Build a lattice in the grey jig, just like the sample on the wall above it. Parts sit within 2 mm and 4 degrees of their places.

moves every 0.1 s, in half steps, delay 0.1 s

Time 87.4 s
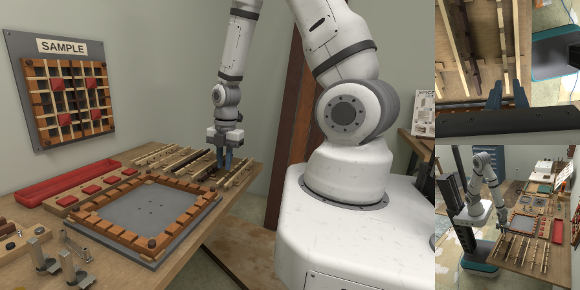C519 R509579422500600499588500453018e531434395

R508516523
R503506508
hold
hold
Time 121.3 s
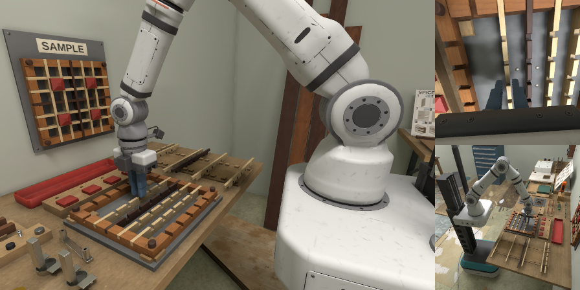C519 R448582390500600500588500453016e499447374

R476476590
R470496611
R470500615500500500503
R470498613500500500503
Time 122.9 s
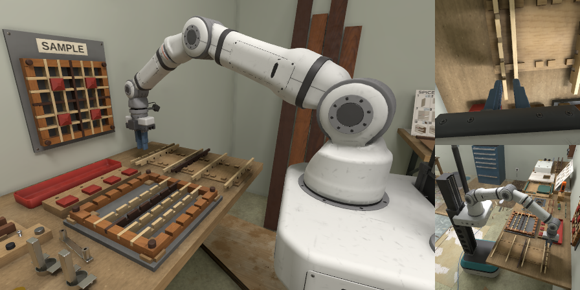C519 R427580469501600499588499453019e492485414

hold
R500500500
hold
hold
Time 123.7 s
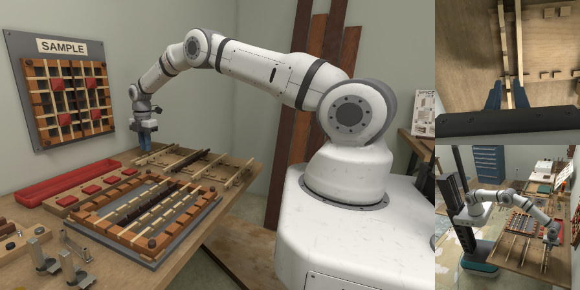C519 R429584476501600500588499453019e493491418

R529532553502500500500
R522532539
R510526519
R505520509
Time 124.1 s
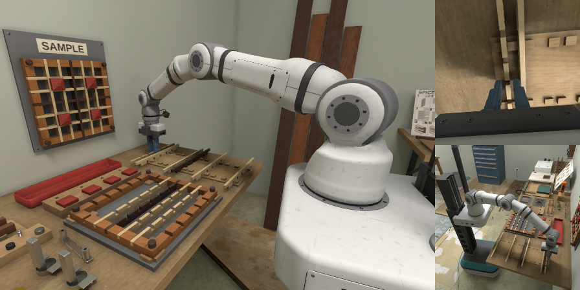C519 R434591484501600500588500453019e495498423

hold
hold
hold
R500500500500500500481
hold
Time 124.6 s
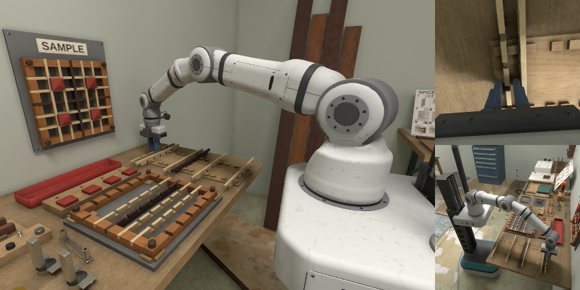C519 R434592484500600501588500453019e495499423

hold
hold
hold
hold
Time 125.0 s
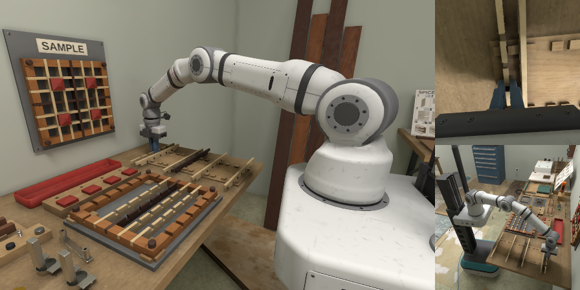C519 R434592484500600501588500453007e495499423

R502494500
R502484500
R500466500
R500448498
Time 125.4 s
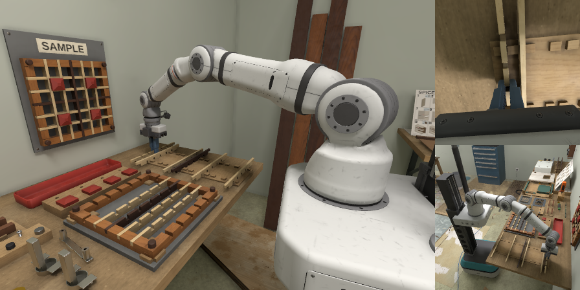C519 R434589485501600500588500453007e495497423

R500438482
R503444450
R504460420
R507480400
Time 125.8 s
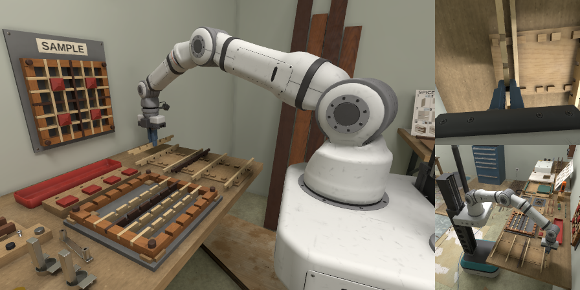C519 R434579476500600501588500453007e497482417

R507494392
R508500390
R508498390
R508498390
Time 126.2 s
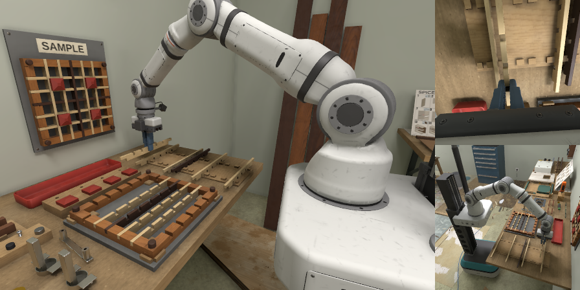C519 R436578455500600501588500453007e497467406

R508500388
R508500388498500500500
R506500390
R506498390
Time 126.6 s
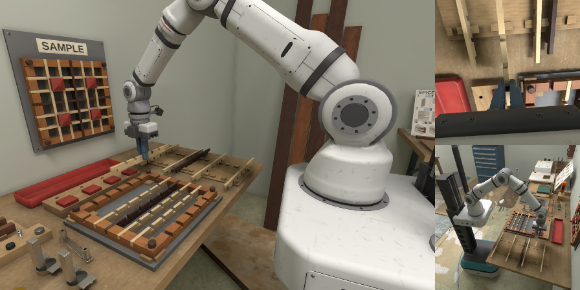C519 R437578432500600501588500453007e497458395

R508500390
R508498390
R508500390
R506502390
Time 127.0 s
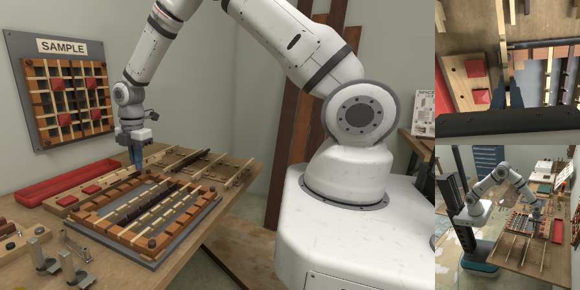C519 R439578410500600501588500453007e497452384

R507510400
R504520420
R504530446
R501534472
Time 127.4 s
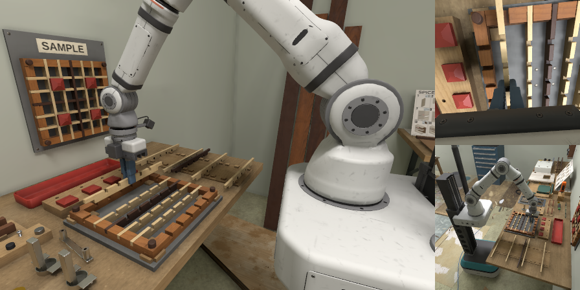C519 R440582394500600501588500453007e495450376

R501526488
hold
hold
hold
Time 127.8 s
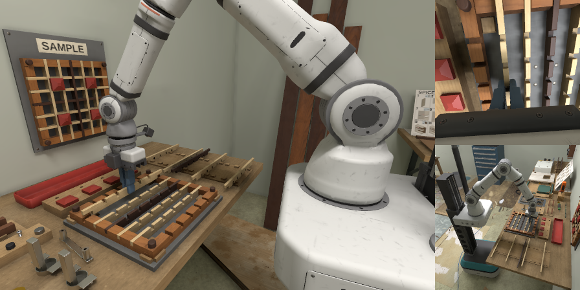C519 R440585392500600500588500453007e494452375

hold
R500500500
R500504500
R500510500
R500512502
R500512502
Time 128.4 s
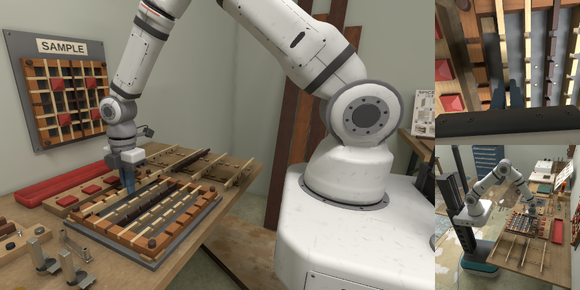C519 R440586392501600500588500453007e493453376

R500512500
R500512500
R500512500
R502512500
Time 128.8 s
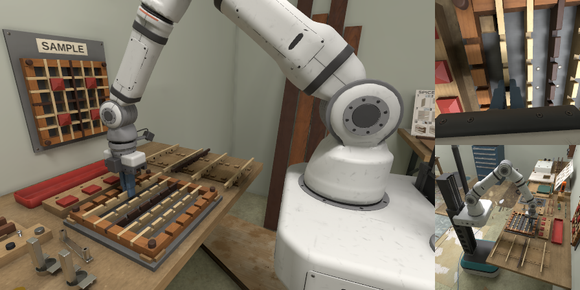C519 R440589393500600500588500453007e492455376

R502512500
R500510500
R500506500
hold
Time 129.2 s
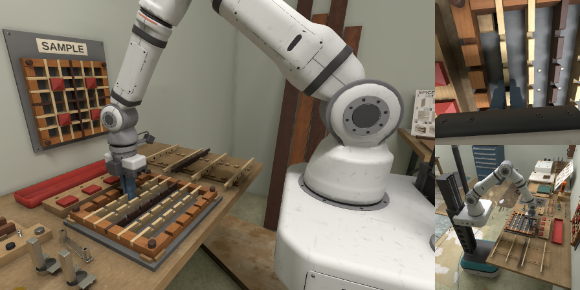C519 R440590392500600500588500453007e491455376

hold
R500500500
hold
hold
hold
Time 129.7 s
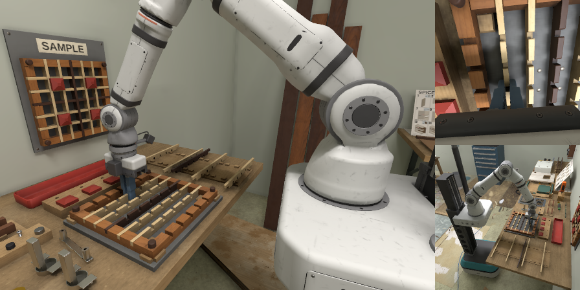C519 R440590392500600500588500453007e491455376

R500500500500500500510
R500500500500500500509
hold
hold
R500498500
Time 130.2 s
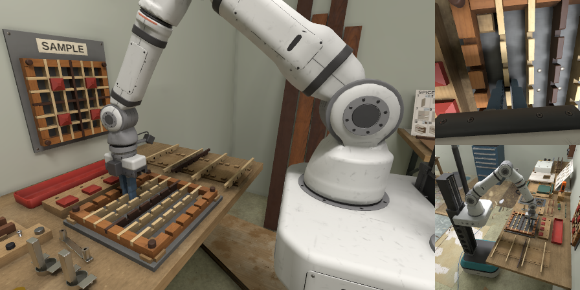C519 R440590392500600500588500453016e491455376

R500488500
R500474500
R503452506
R510438519500500500503
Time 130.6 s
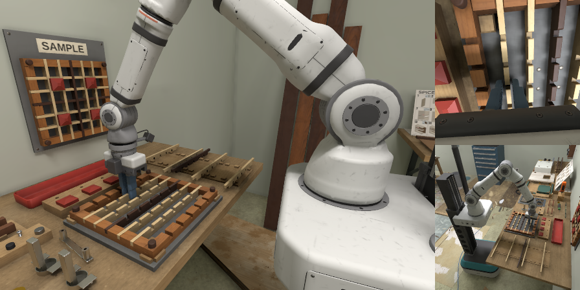C519 R440587393500600500588500453016e493452376

R521448552
R533474586
R543494609
R544498613
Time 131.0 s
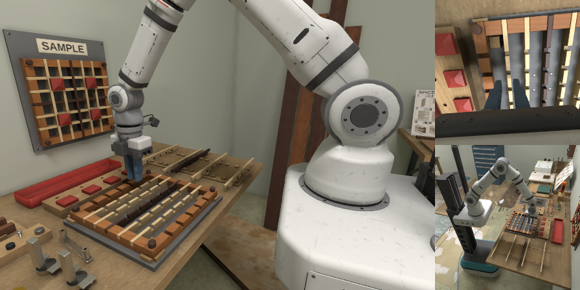C519 R444579405500600500588500453019e500448383

R545498611
R543500611
R543502611
R543500609
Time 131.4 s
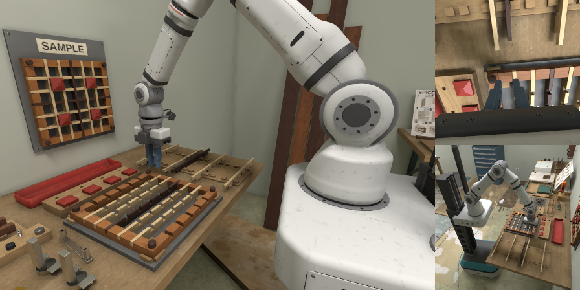C519 R453579427500600500588500453019e505450395

R540500601
R535500590
R527510567
R517516544
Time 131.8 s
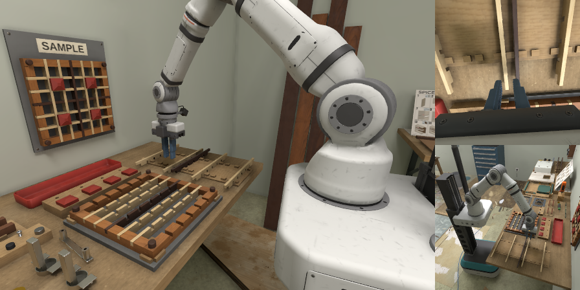C519 R461579446500600500588500453019e509453404

R508514523
R503506508
hold
hold
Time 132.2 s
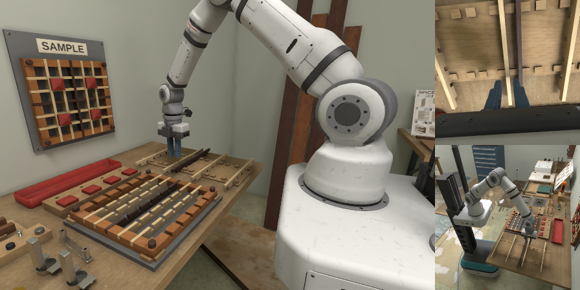C519 R462581451500600500588500453019e509455407

hold
R507510513
R515518528
R522528541
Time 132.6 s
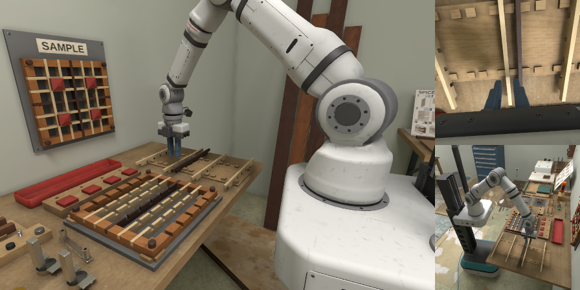C519 R463582452500600500588500453019e509456408

R523532545
R520536536
R513532526
R507524513
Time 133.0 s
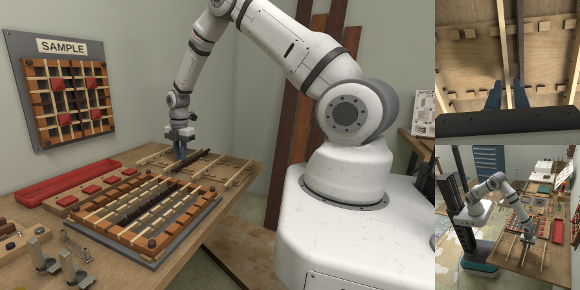C519 R467589460500600500588500453019e509461414

R504516504
hold
R500502500
hold
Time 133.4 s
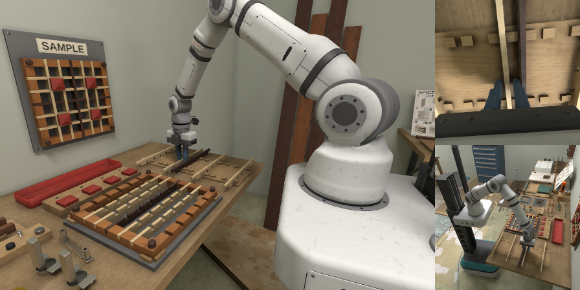C519 R468592461500600500588500453019e509463415

R500500500500500500481
hold
hold
hold
hold
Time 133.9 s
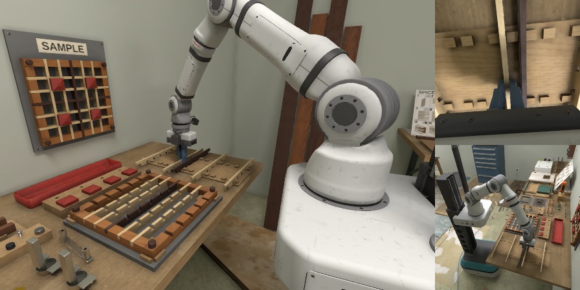C519 R468592461500600500588500453007e509463415

hold
R500492500
R500482498
R500464498
R500446496500498500500
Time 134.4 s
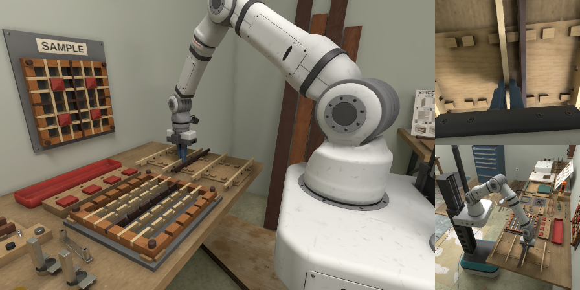C519 R468590461500600500588500453007e510461414

R501438486500490500500
R501446468500476500500
R501464452500466500500
R502484444500460500500
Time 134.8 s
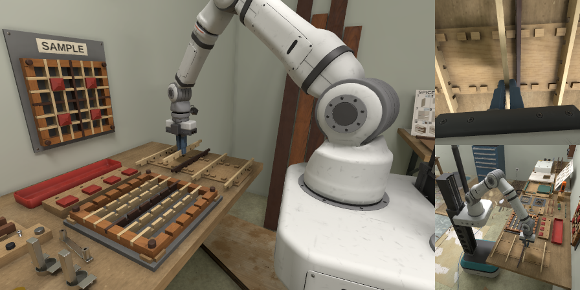C519 R468579457500600500593500463007e513453408

R504496442500458500500
R504500440500458500500
R502500442500460500500
R502500442498460498500
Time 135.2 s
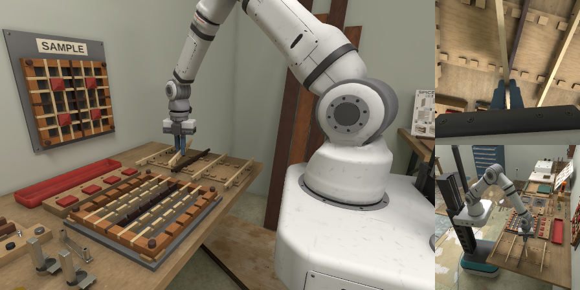C519 R468578445500600501600500491007e513448402

R502500444498458498500
R504500442500458500500
R504500442500458500500
R502498442500460500500
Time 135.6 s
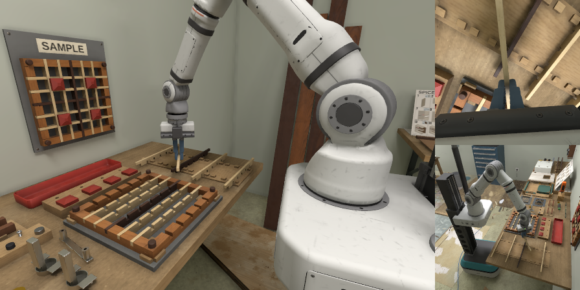C519 R469578434500600500598500519007e513445396

R502500442500460500500
R502500442500458500500
R504500442498458500500
R502500442498458500500
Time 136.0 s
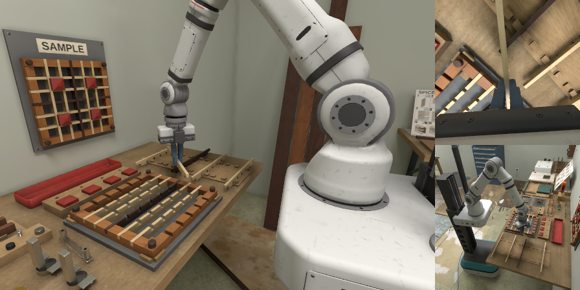C519 R469578422500600501588499547007e512442390

R502500442500460500500
R502498442500460500500
R502500442500458500500
R502504442500458500500
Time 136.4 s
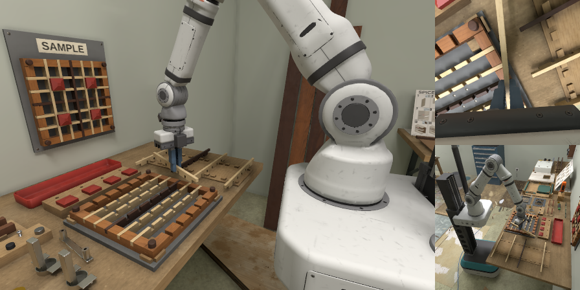C519 R470578410500600500572500569007e512440384

R502508446500462500500
R503512454498468500500
R502516466498474500500
R502522478500482500500
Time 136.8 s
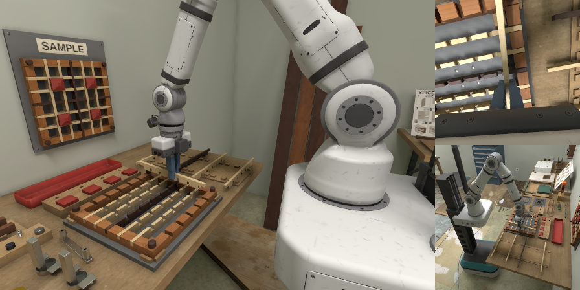C519 R470580400500600500552500585007e510439380

R501520486
hold
hold
hold
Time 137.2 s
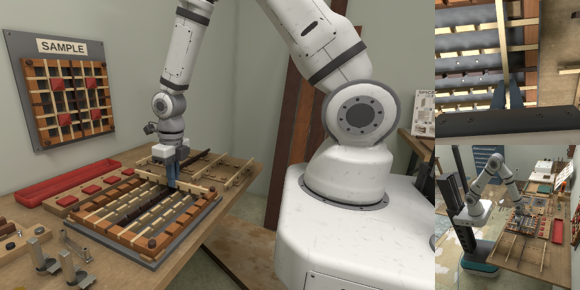C519 R470583398500600500547500588007e508441380

R500500500
R500504502
R500508502
R500512502
R498512500
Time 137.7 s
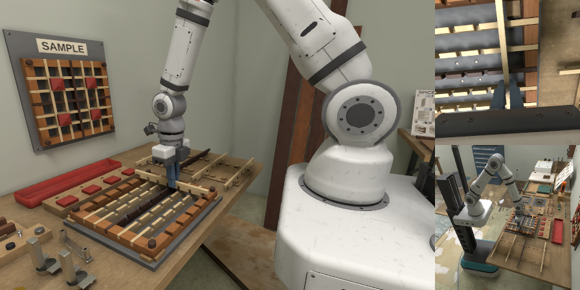C519 R470584398500600500547500588007e507442381

R500512500
R500512500
R500512500
R500512500
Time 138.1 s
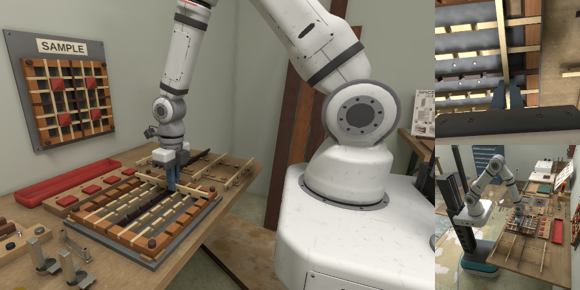C519 R470587398500600500547500588007e505443381

R500512500
R500512500
R500512500
R500514500498500498500
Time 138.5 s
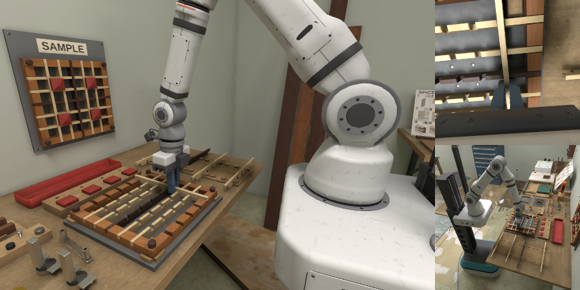C519 R470589398499600501547500588007e504445382

R500514500
R500512502
hold
hold
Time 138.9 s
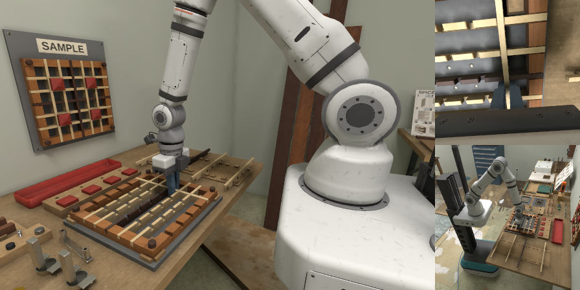C519 R470590398501600500547500588007e503446383

R500500500500500500500
hold
hold
R500500500
R500500500500500500510
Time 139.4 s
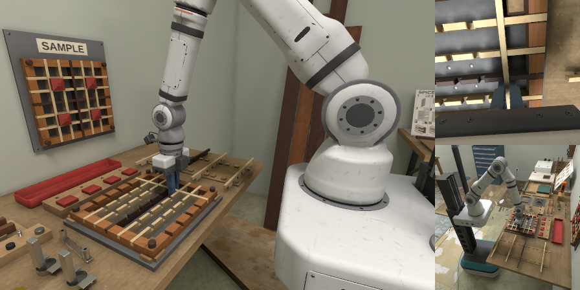C519 R470590398501600500547500588007e503446383

R500500500500500500509
hold
hold
R500496500
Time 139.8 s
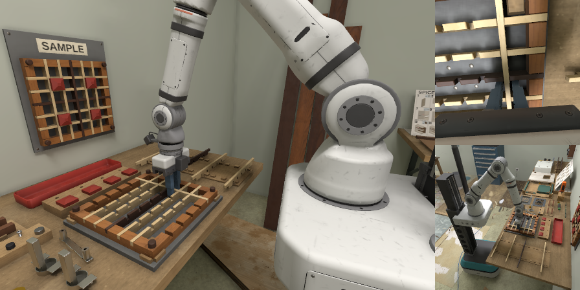C519 R470590398501600500547500588016e503446383

R500486500
R502470502500502502500
R504452504502506502500
R507444511500512500503
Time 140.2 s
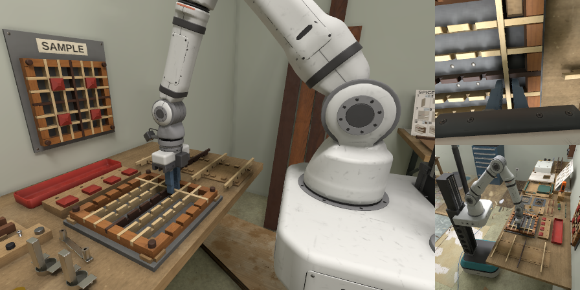C519 R470585399500600500548500587016e507442381

R512454519500522500500
R515474528500534500500
R517490534500538500500
R517498534500540500500
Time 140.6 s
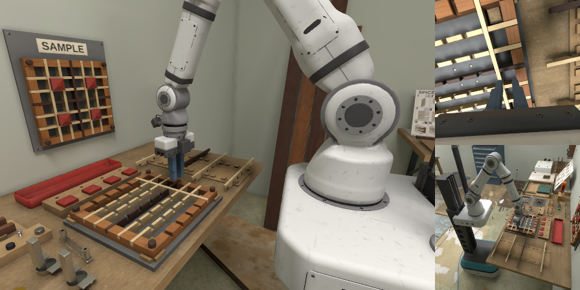C519 R473579403500600500565500576016e513438382

R517500534500540500500
R517500532500540500500
R517500532500540500500
R517500534500538500500
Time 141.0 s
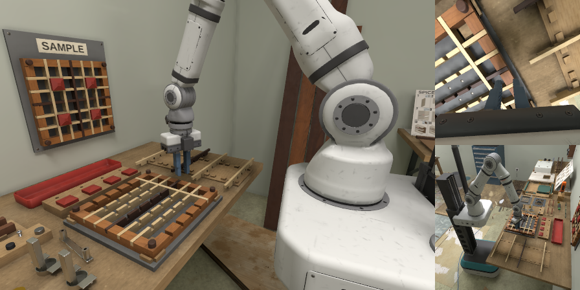C519 R476579410500600500583500555019e515438386

R517500534500538500500
R517500534500540500500
R517500532500540500500
R517500534500540500500
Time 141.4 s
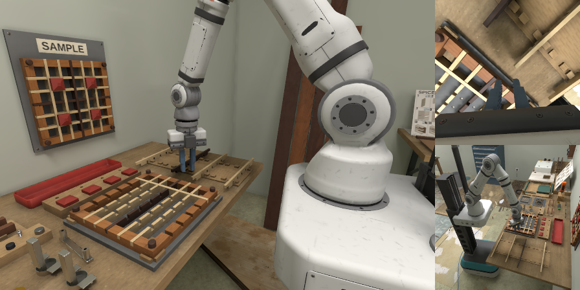C519 R480579417500600500595500531019e517439390

R517500532500538498500
R517500534500538498500
R517500532500538500500
R517498534502540500500
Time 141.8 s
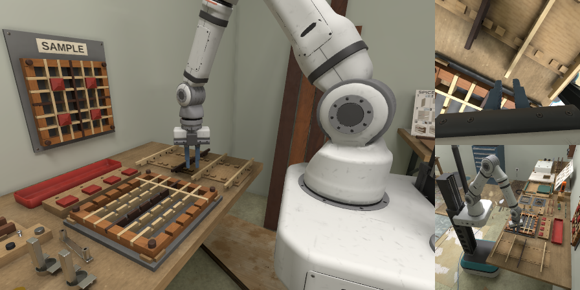C519 R483579423500600500600500504019e518439393

R517498534502540500500
R517498534500540500500
R517500532500540500500
R517500532500538500500
